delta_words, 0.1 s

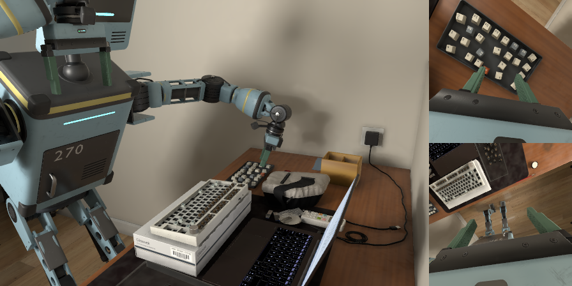R -281 103 737, 1 100 0, -61 0 -79, 110. L 185 514 1327, -32 95 4, 13 0 99, 64. Base. Camera 1319, -1 31 95, 100 2 0

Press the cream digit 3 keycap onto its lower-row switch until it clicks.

R right 0 L right 2 down 12 tipright 1 close 40 B500500500
